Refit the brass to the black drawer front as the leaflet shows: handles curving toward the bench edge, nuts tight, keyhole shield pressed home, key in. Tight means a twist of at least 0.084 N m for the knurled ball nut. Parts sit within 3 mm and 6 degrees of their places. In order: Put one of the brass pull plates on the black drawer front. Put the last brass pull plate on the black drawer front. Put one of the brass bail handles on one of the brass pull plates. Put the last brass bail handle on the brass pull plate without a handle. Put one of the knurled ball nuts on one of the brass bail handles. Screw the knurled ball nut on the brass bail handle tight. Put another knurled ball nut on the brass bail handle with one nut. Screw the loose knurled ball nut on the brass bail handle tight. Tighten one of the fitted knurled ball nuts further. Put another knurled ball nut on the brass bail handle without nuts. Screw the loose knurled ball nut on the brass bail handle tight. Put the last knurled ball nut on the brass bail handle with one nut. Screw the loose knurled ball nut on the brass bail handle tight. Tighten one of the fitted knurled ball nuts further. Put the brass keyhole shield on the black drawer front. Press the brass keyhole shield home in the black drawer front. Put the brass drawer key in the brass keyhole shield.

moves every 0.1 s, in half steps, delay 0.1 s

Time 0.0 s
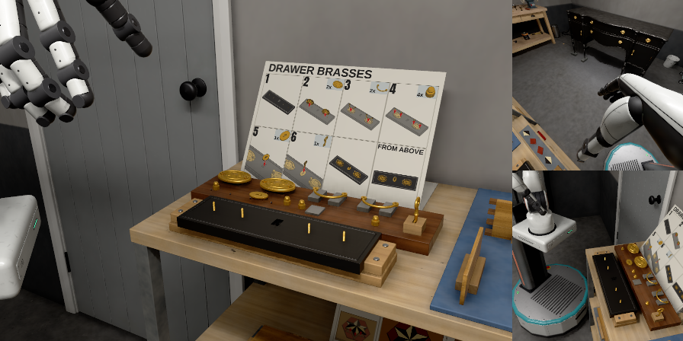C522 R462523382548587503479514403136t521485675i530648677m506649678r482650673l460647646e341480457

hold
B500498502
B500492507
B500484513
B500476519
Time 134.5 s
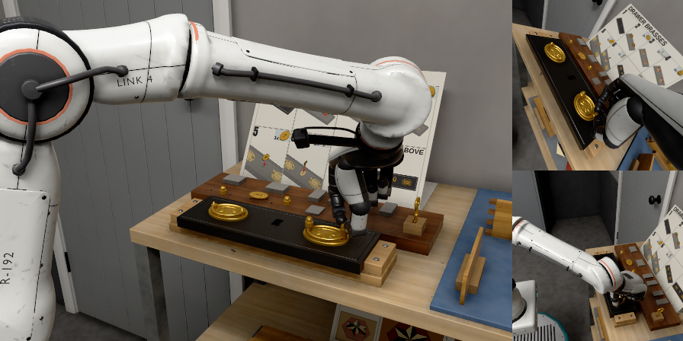C522 R537603434501600500497500600000t522552655i527579657m509563601r486559591l470557582e450522360

Rt503499500i499502500
Rt502496500i499505500
Rt501495500i500505500
Rt496497500i503503500
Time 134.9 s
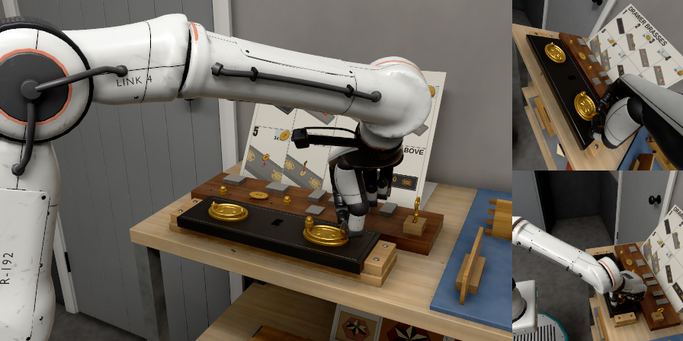C522 R536603434501600500497500600002t525549655i525582657m509563602r486559591l470557582e449522359

Rt491501500i509499500
Rt488505500i511496500
Rt490506500i509494500
Rt496506499i503494499
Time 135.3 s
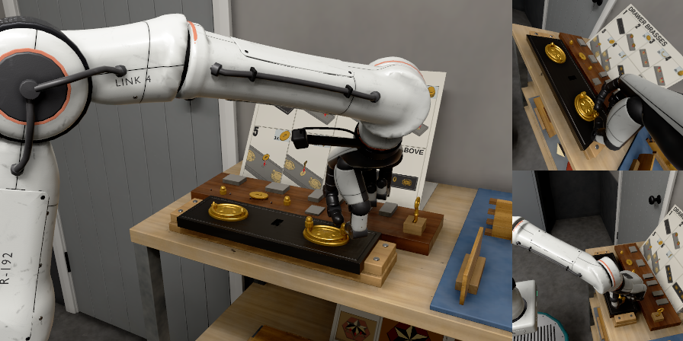C522 R536603434501600500497500600000t514551655i536581657m509563602r486559591l470557582e449522359

Rt502506499i498494499
Rt505506498i495494498
Rt506504499
hold
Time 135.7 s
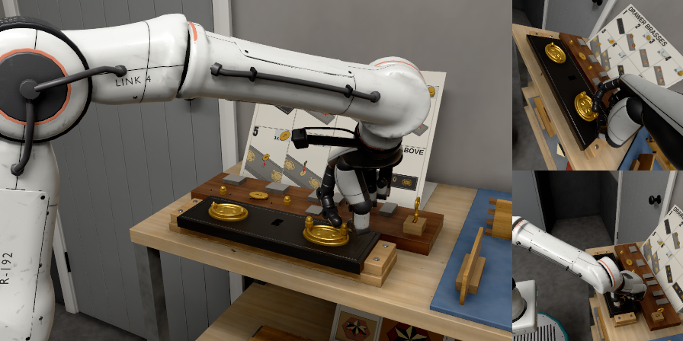C522 R536603434501600500497500600000t513556655i536576657m509563602r486559591l470557582e449522359

Rt506503499i497497498
Rt506502499i496497498
Rt507502498i495497498
Rt508503497i495497497
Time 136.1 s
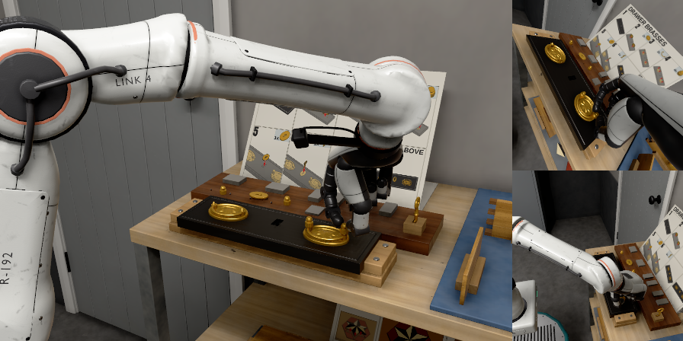C522 R536603434501600500497500600000t515554655i533578658m509563602r486559591l470557582e449522359

Rt509503497i496496497
Rt508504497i497496497
hold
Rt503500500i499501500
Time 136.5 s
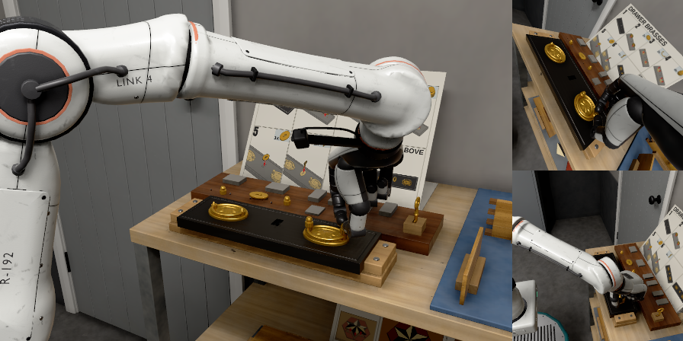C522 R537603434501600500497500600000t523552655i527579657m509563602r486559591l470557582e450522359

Rt502497500i499504500
Rt502495500i499505500
Rt498496500i501504500
Rt493499500i507501500
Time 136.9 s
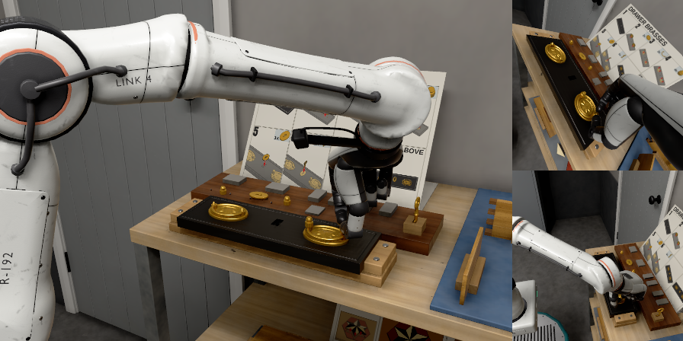C522 R536603434501600500497500600004t525548655i526583657m509563602r486559591l470557582e449522359

Rt488504500i510497500
Rt488506500i510494500
Rt494506499i506494499
Rt500506499i500494499
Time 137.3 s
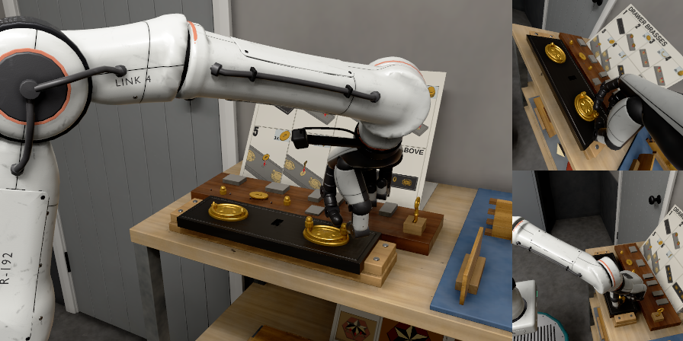C522 R536603434501600500497500600000t512552655i538580657m509563602r486559591l470557582e449522359

Rt505506499i496494498
Rt505506499i495494498
Rt505503500i497497499
Rt506503499i497497498
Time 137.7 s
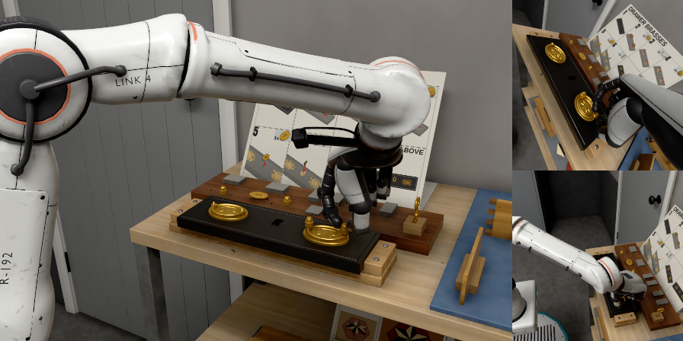C522 R536603434501600500497500600000t513556655i536576657m509563602r486559591l470557582e449522359

Rt506503498i496497498
Rt507503498
Rt508503497i496497497
Rt508503497i495497497
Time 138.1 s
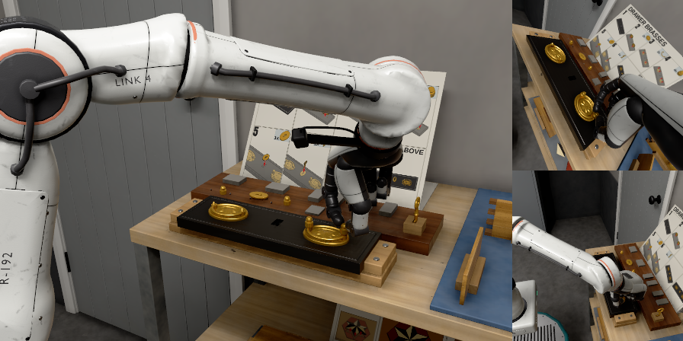C522 R536603434501600500497500600000t517553656i532578658m509563602r486559591l470557582e449522359

Rt507504497i495497497
Rt506505498i497496498
hold
Rt502498500i499502500
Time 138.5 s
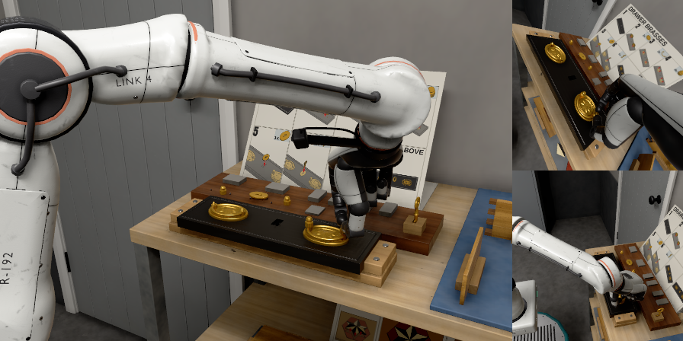C522 R536603434501600500497500600000t524552655i526579657m509563601r486559591l470557582e449522359

Rt501495500i499505500
Ri500505500
Rt495498500i504503500
Rt490502500i509498500
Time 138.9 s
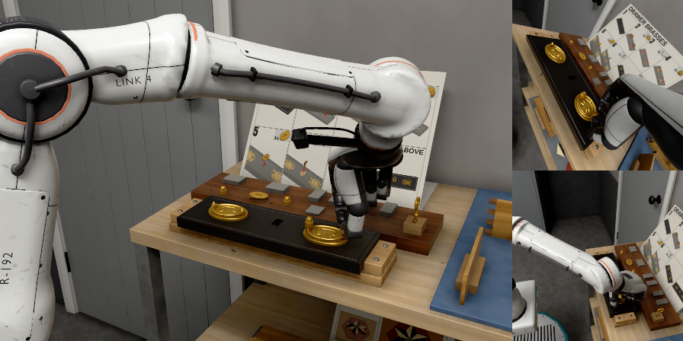C522 R536603434501600500497500600005t525547655i526584657m509563602r486559591l470557582e449522359

Rt487505500i511495500
Rt491506499i508494499
Rt498506499i502494499
Rt503506499i497494499
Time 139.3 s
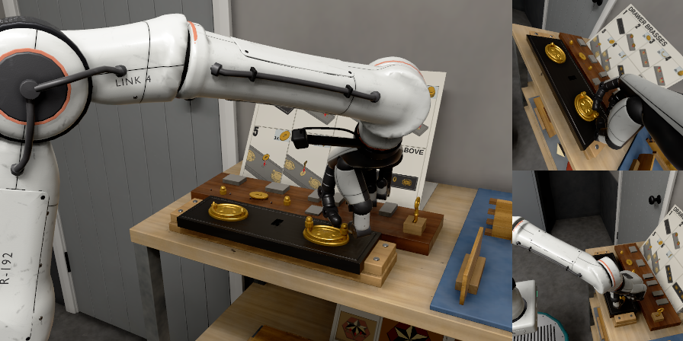C522 R536603434501600500497500600000t511553655i538578657m509563602r486559591l470557582e449522359

Rt506507499i496494499
Rt505504499i497496499
Rt505503499i497497498
Rt506503499i496497498
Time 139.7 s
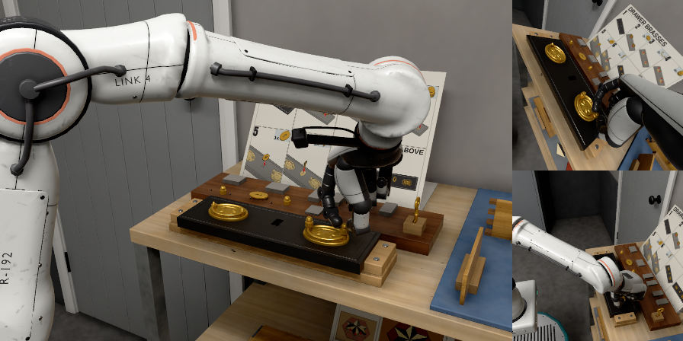C522 R536603434501600500497500600000t513556655i536576657m509563602r486559591l470557582e449522359

Rt507502498i496497497
Rt508503497i496497497
Rt508503497i496497497
Rt507504497i495497497
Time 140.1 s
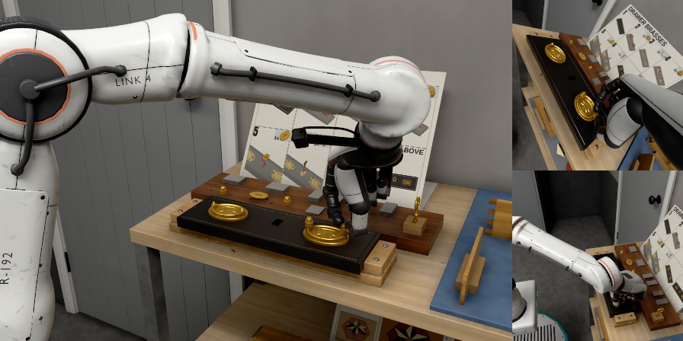C522 R536603434501600500497500600000t518553655i531578657m509563602r486559591l470557582e449522359

Rt507505498i496496498
hold
Rt502499500i499501500
Rt502496499i500504499
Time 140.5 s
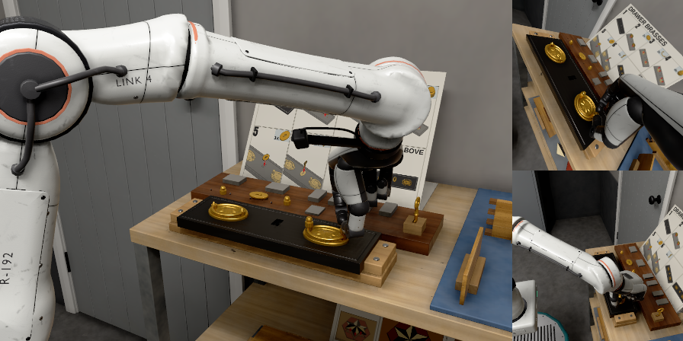C522 R536603434501600500497500600000t524552655i526579657m509563601r486559591l470557582e449522359

Rt501495499i499505499
Rt497497500i502504500
Rt491500500i507500500
Rt488504500i511496500
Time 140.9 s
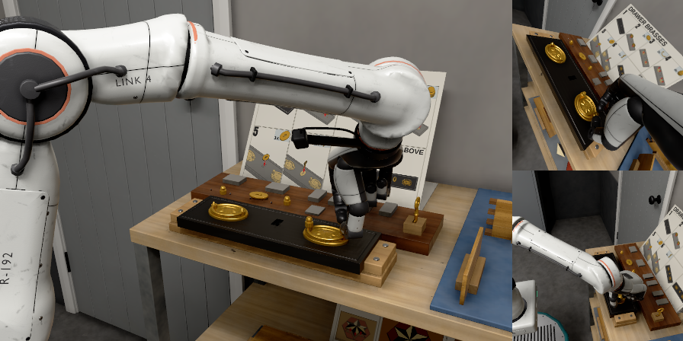C522 R536603434501600500497500600005t523548655i527584657m509563601r486559591l470557582e449522359

Rt489506500i510494500
Rt496506500i505494500
Rt501506499i499494499
Rt505506499i495494499
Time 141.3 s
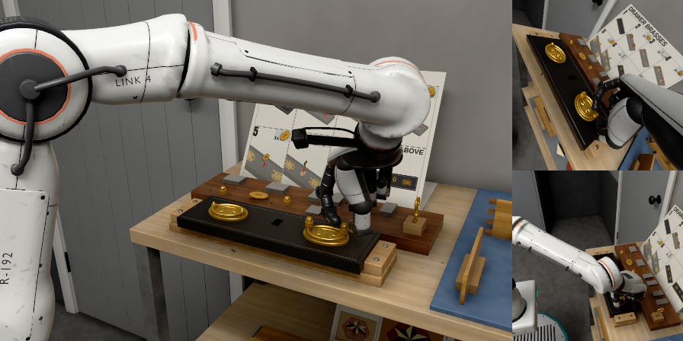C522 R536603434501600500497500600000t512554655i538577657m509563601r486559591l470557582e449522359

Rt506505499i496495499
hold
Rt506503499i497497498
Rt506503498i496497497
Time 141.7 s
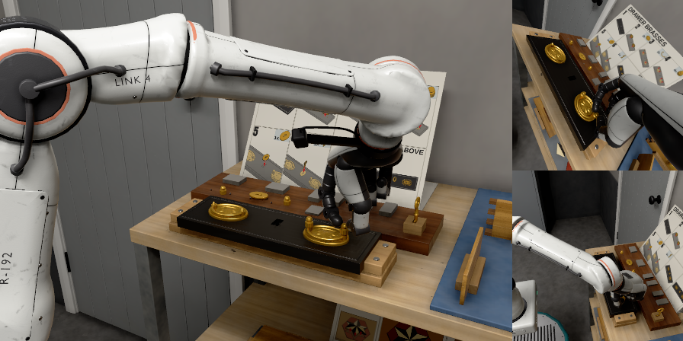C522 R536603434501600500497500600000t514555655i536576658m509563601r486559591l470557582e449522359

Rt507502498i495497497
Rt507503497i495497497
Rt508503497i496497497
Rt508504497i496496497
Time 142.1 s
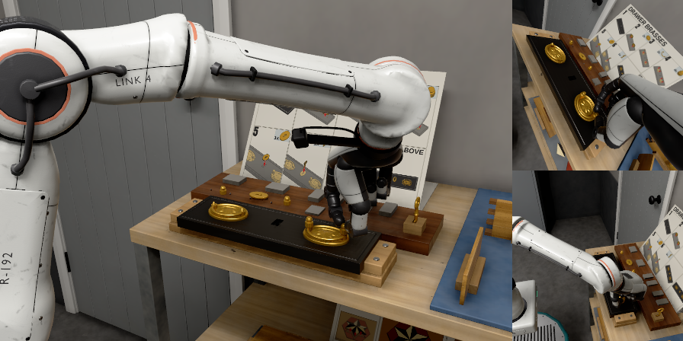C522 R536603434501600500497500600000t519552655i530579657m509563601r486559591l470557582e449522359

Ri498496498
Rt503500500i498500500
Rt502498500i499503500
Rt501495500i499505500
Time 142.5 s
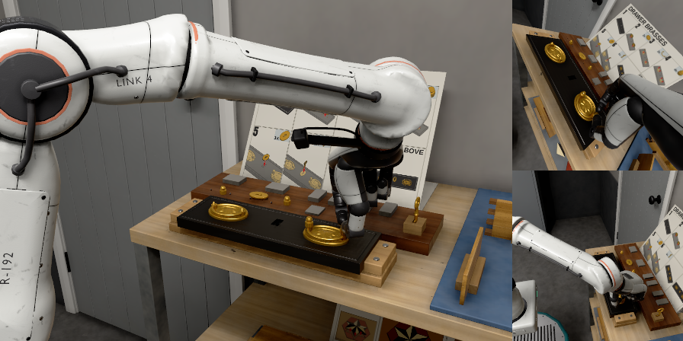C522 R536603434501600500497500600000t524551655i526579657m509563601r486559591l470557582e449522359

Rt499496500i501504500
Rt494498500i506502500
Rt489503500i510498500
Rt488506500i511495500
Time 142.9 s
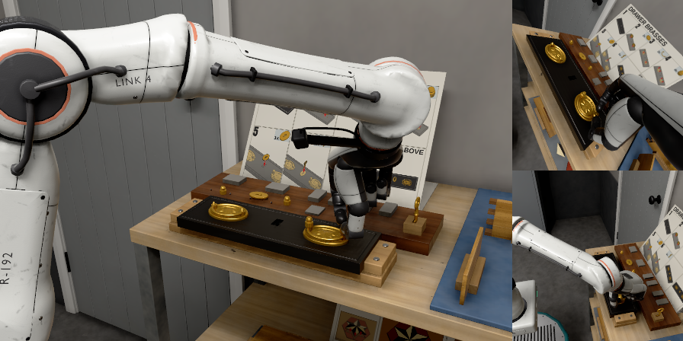C522 R536603434501600500497500600005t521548655i530584657m509563602r486559591l470557582e449522359

Rt492506500i506494500
Rt499506499i501494499
Rt504506499i496494499
Rt506506498i496494498
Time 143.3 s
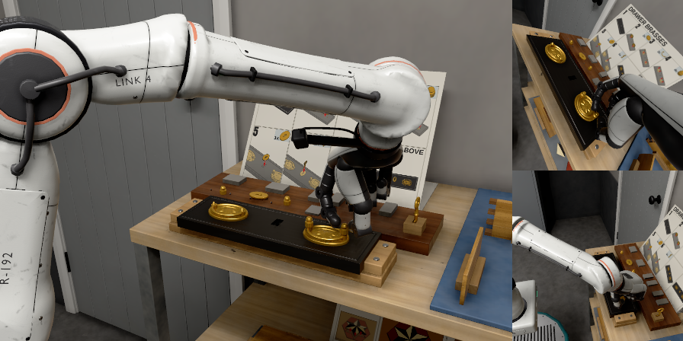C522 R536603434501600500497500600000t512555654i537576657m509563602r486559591l470557582e449522359

Rt505503500i497496499
Ri497497498
Rt506502499i496497498
Rt507502498i496497497
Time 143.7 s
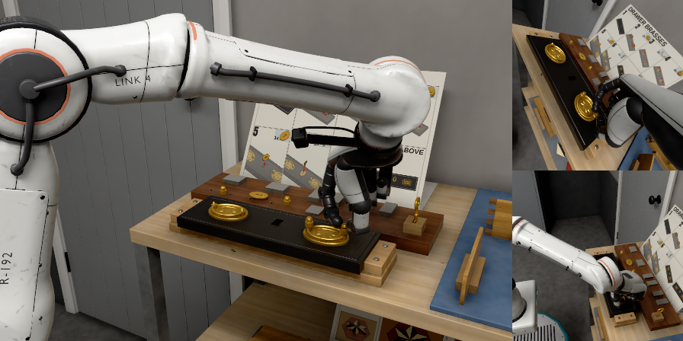C522 R536603434501600500497500600000t514555655i535577658m509563602r486559591l470557582e449522359

Rt508502498i496497497
Rt507503497i495497497
Rt507504497i495497497
Rt507504497
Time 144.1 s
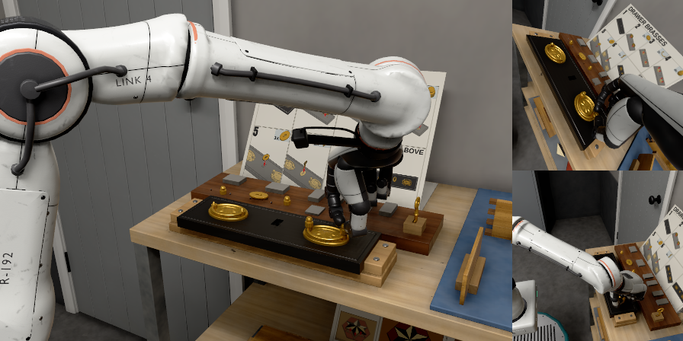C522 R536603434501600500497500600000t520552655i529579657m509563602r486559591l470557582e449522359

Ri499496498
Rt502499499i499501500
Rt501496500i499505500
Rt500495500
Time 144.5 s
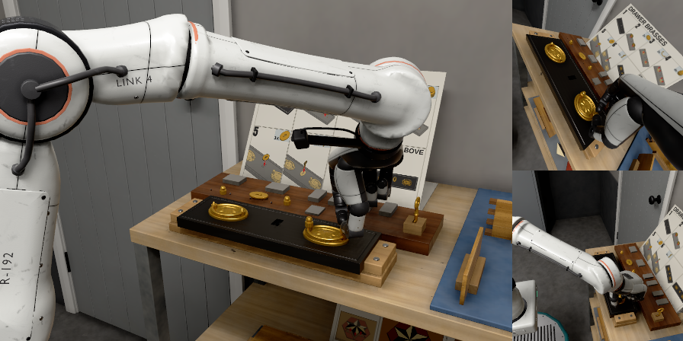C522 R536603434501600500497500600000t525551654i526580657m509563602r486559591l470557582e449522359

Rt496497500i503503500
Rt491501500i509499500
Rt488505500i511496500
Rt490506500i509494500
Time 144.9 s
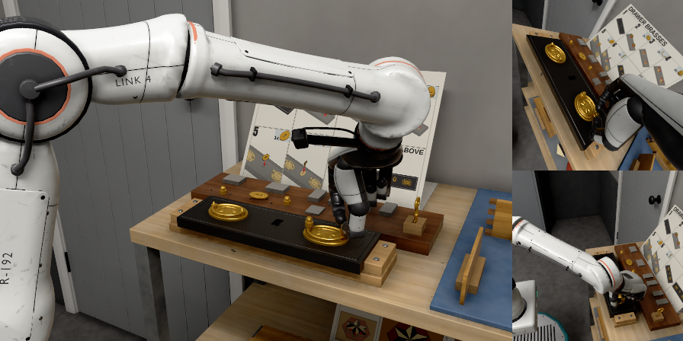C522 R536603434501600500497500600003t518549655i532583657m509563602r486559591l470557582e449522359

Rt496506500i503494500
Rt502506499i498494498
Rt505506499i495494498
Rt506504499
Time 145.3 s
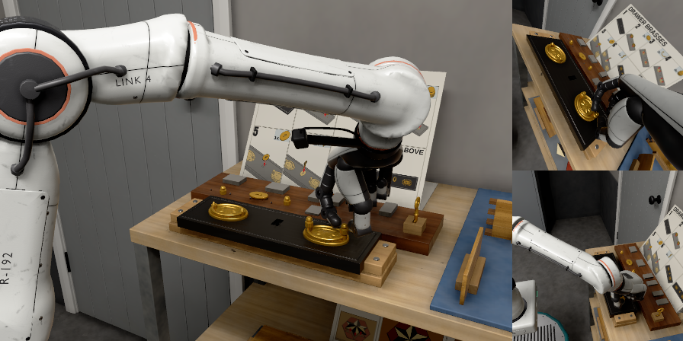C522 R536603434501600500497500600000t513556654i536575656m509563602r486559591l470557582e449522359

hold
Rt506503499i497497498
Rt506503498i496497498
Rt507502498i495497498
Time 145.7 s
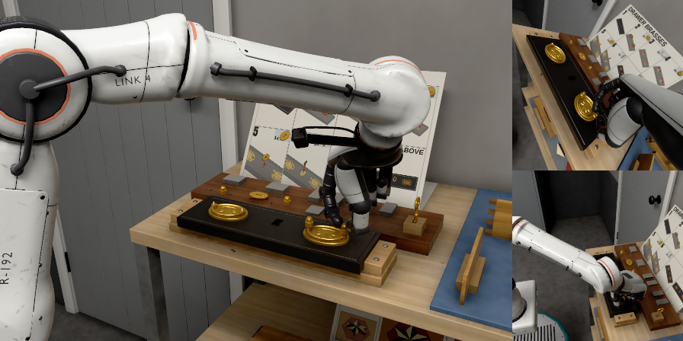C522 R536603434501600500497500600000t515555655i534577658m509563602r486559591l470557582e449522359

Rt508503497i496497497
Rt508503497i496497497
Rt507504497i496496497
Rt506505498
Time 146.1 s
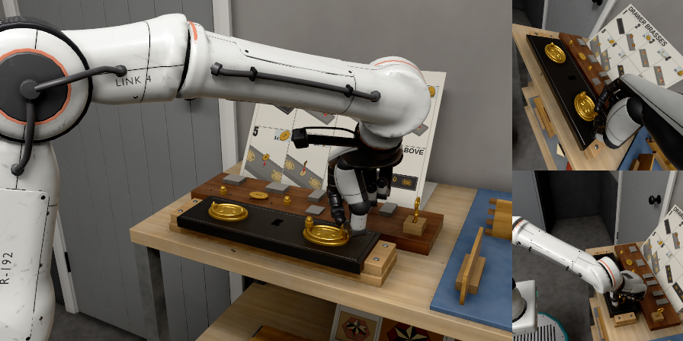C522 R536603434501600500497500600000t522552655i528579657m509563602r486559591l470557582e449522359

Rt503500500i499500500
Rt502497500i500504500
Rt501495500i499505500
Rt498496500i502504500
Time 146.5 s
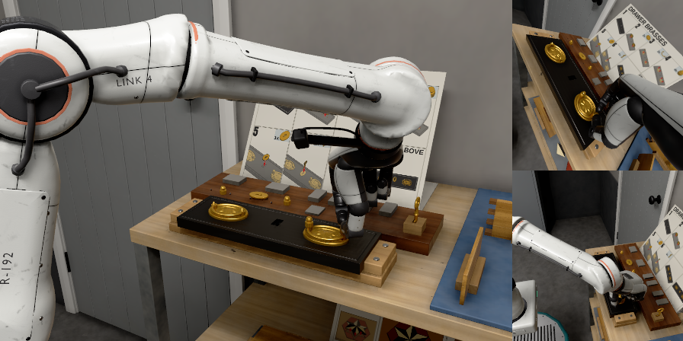C522 R536603434501600500497500600001t525550655i526581657m509563601r486559591l470557582e449522359

Rt492499500i506501500
Rt488503500i510497500
Rt488506500i510494500
Rt494506499i506494499
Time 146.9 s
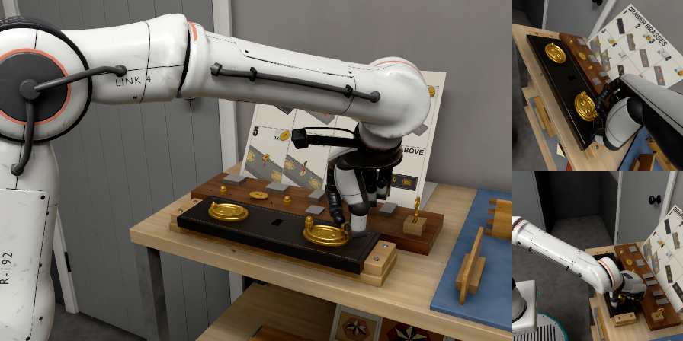C522 R536603434501600500497500600002t515549655i535582657m509563601r486559591l470557582e449522359

Rt500506499i500494499
Rt505507499i496494499
Rt506506499i496494499
Rt505503500i497497499
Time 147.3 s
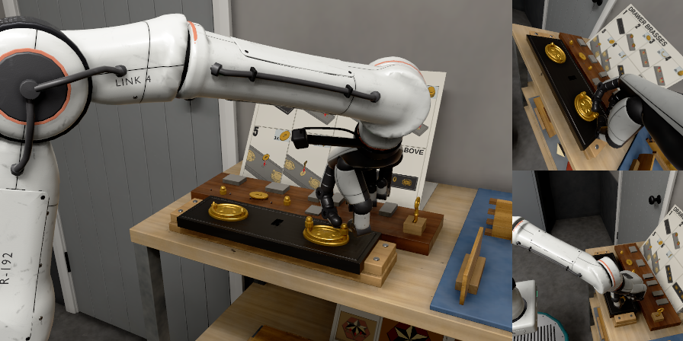C522 R536603434501600500497500600000t513556655i536575657m509563601r486559591l470557582e449522359

Rt506503499i497497498
Rt506502498i496497497
Rt507502498i495497497
Rt507503498i495497497
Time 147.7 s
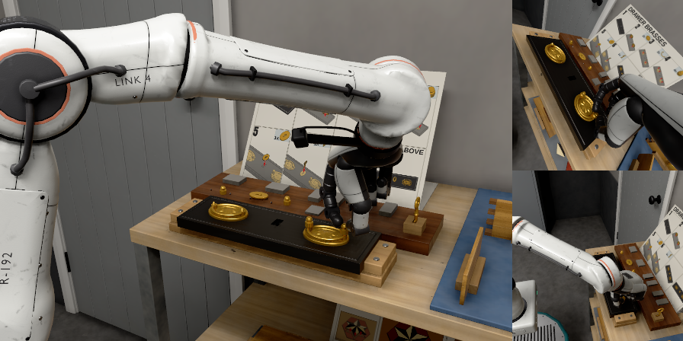C522 R536603434501600500497500600000t516554655i533577658m509563601r486559591l470557582e449522359

Rt508503497i496497497
Rt507504497i496496497
Rt507504497
Ri499496498
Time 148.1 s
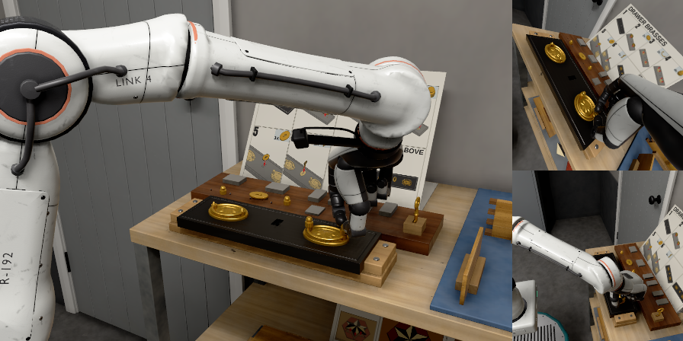C522 R536603434501600500497500600000t523552655i527579657m509563601r486559591l470557582e449522359

Rt502498500i499502500
Rt501495500i499505500
Rt500495500i500505500
Rt495498500i504503500
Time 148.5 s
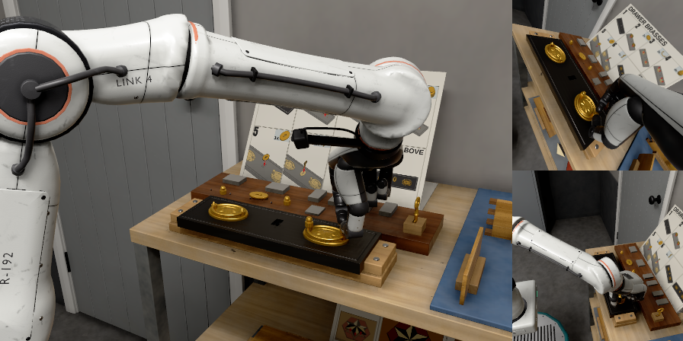C522 R536603434501600500497500600003t525549655i525582657m509563602r486559591l470557582e449522359

Rt490502500i509498500
Rt488505500i511495500
Rt491506500i508494500
Rt497506499i502495499
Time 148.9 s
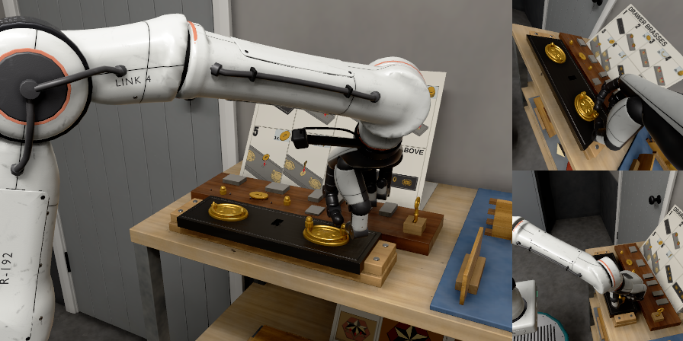C522 R536603434501600500497500600000t513551655i537580657m509563602r486559591l470557582e449522359

Rt503506499i497494499
Rt506507499i496494498
Rt506504500i497496499
Rt505503499
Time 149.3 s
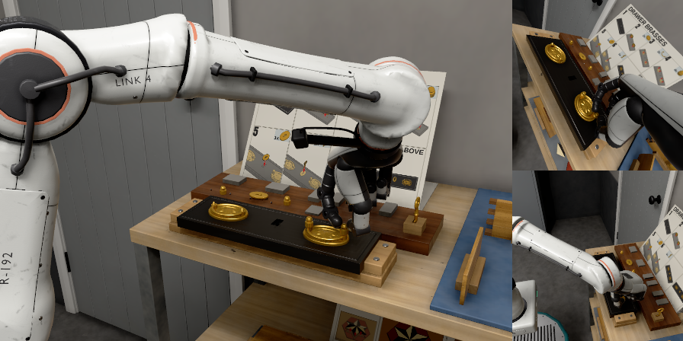C522 R536603434501600500497500600000t513556655i536576657m509563602r486559591l470557582e449522359

Rt506502499i496497498
Rt507502498i496497497
Rt507502498i495497497
Rt507503498i495497497
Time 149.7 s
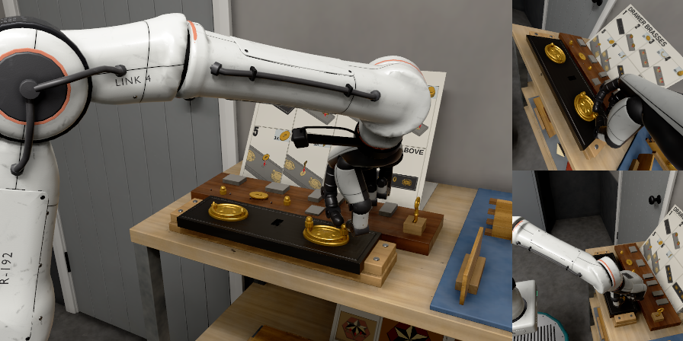C522 R536603434501600500497500600000t517554655i533578658m509563602r486559591l470557582e449522359

Rt507504497i495497497
Rt507504497
Rt506505498
Rt503499500i499501500
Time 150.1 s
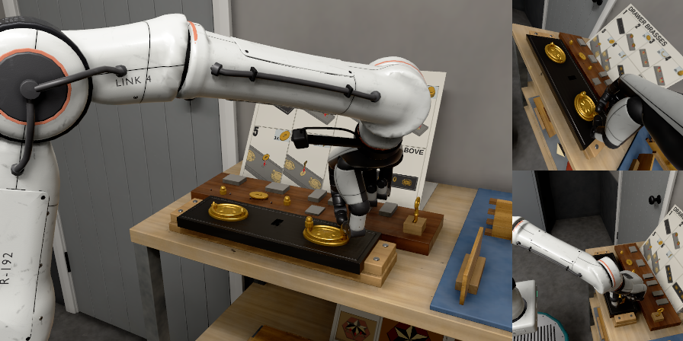C522 R537603434501600500497500600000t523552655i526579657m509563601r486559591l470557582e449522359

Rt502496500i499504500
Rt501495500i499505500
Rt497496500i503504500
Rt492500500i508500500
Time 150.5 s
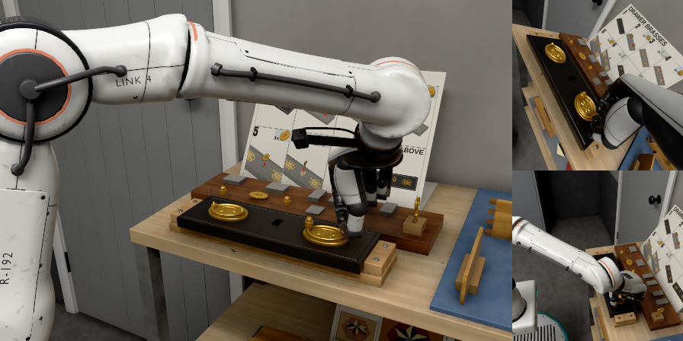C522 R536603434501600500497500600004t525548655i525584657m509563602r486559591l470557582e449522359

Rt488504500i511496500
Rt489506500i509494500
Rt495506499i504494499
Rt501506499i499494499
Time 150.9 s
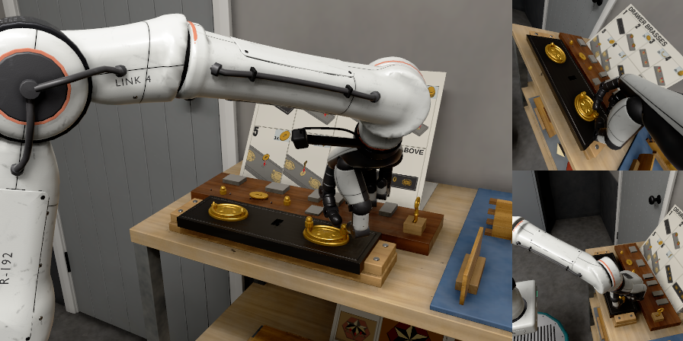C522 R536603434501600500497500600000t512552655i538579657m509563602r486559591l470557582e449522359

Rt505507498i496494498
Rt506505499i496495499
Rt505503499
Rt505503499i496497498
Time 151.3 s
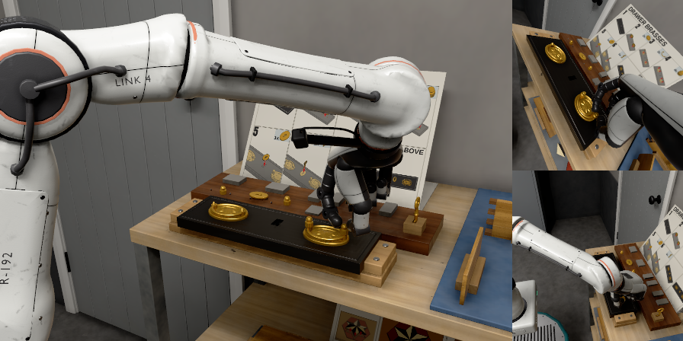C522 R536603434501600500497500600000t514556655i536576657m509563602r486559591l470557582e449522359

Rt506503498
Rt507503498i495497498
Rt508503497i496497497
Rt507503497i495497497
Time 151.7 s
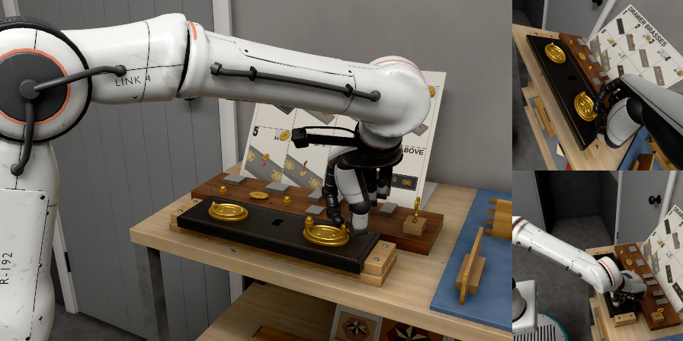C522 R536603434501600500497500600000t518553656i531578658m509563602r486559591l470557582e449522359

Rt507504497
Rt506505498i497496498
hold
Rt502502498i500499498
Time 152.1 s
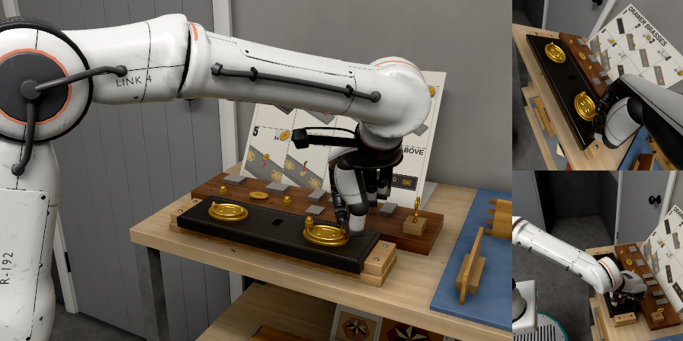C522 R536603434501600500497500600000t524552655i526579657m509563601r486559591l470557582e449522359

Rt502497499i500503499
Rt501495500i499505500
hold
Ri500502500
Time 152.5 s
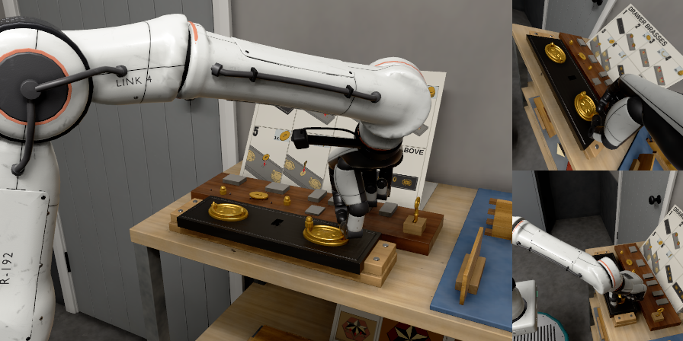C522 R536603434501600500497500600003t525548655i525583657m509563602r486559591l470557582e449522359

Rt499499500i501501500
hold
Rt500501500i499500500
Rt500501500i499501500m500499503r500499501l500499501
Rm499498504r499499502l500498503
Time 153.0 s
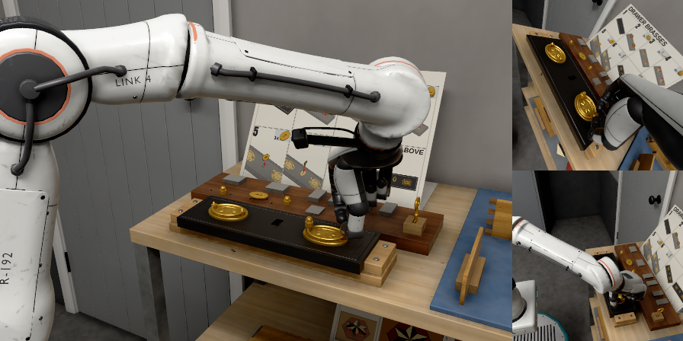C522 R536603434501600500497500600005t525547655i525584657m509563602r486558591l470557582e449522359

Rt500501500m499500502r499499502
R499500499m500500501r500499502
R499502499i500499500
R499502499501498501500
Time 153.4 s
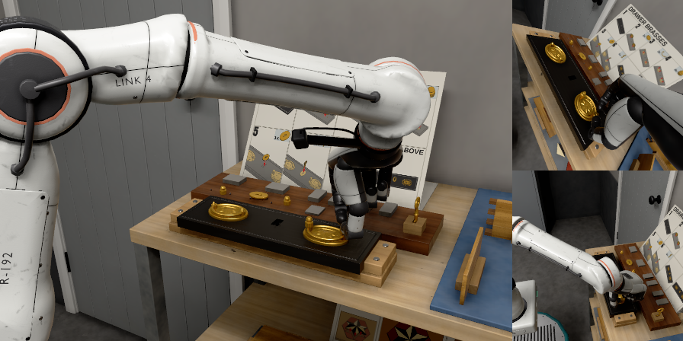C522 R536604434501600500497500600004t525548655i525585657m509562605r486557594l469555585e449522359

hold
hold
Ri500499500
Rt500505500i501495500
hold
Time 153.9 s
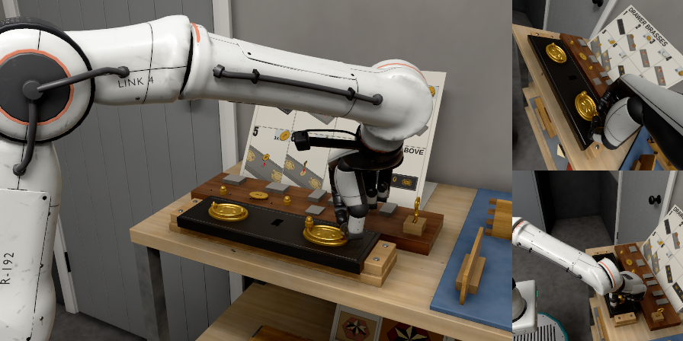C522 R536604434500600500497500600002t525550655i526583657m509562605r486557594l469555585e450523360

Rt500505500i501494500
Rt500498500i500498500
Rt500501498i500498498m500500499r500501499l501500499
Rt500503497i500497497m500500495r500500496l501501496
R499500499t500504498r500500496
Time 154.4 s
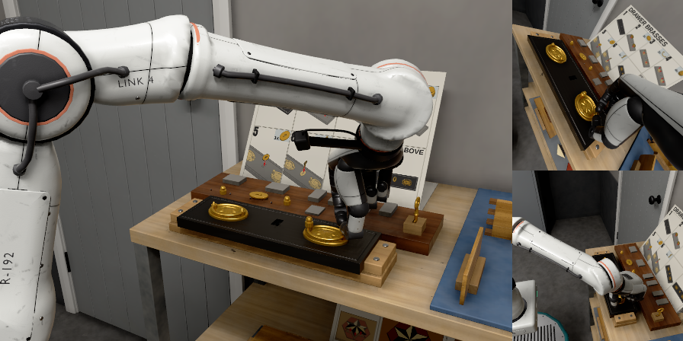C522 R536604434500600500497500600000t525551654i526580656m509562603r486557592l470556583e450523360

Rt500504499i500496499m500500495r500500496l501501496
Rm500500496r500500496l501501497
Rm500500496r500500496l500501497
Rm500500496r500501496l500501497
